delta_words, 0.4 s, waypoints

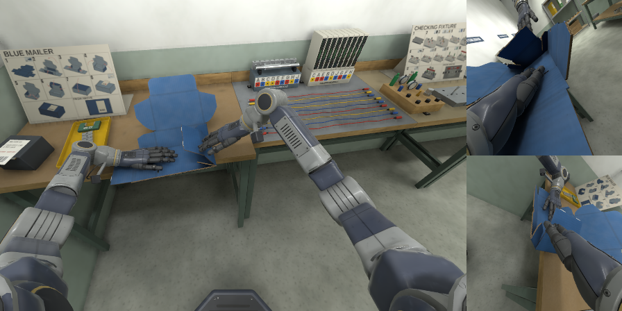R -11 486 440, 1 100 0, -99 1 14, 29, tips 56 104 74, 27 143 97, 8 152 103, -18 145 97, -39 121 88. L -306 605 455, 38 92 11, -89 40 -23, 30, tips 55 -104 75, 26 -143 97, 4 -153 102, -18 -145 97, -40 -123 85. Base. Head 0 48. Camera 1405, 0 74 67, 100 0 0

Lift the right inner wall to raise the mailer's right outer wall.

R right 78 down 15 near 18 tipaway 4 cw 16 tipleft 14 open 1t500500500i500501498m497503495r500500500l500502496 L left 1 down 9 near 3 tipnear 1 cw 1 tipleft 2 close 14i501505505m501511511r500502503l500500500 B500500500 E500499
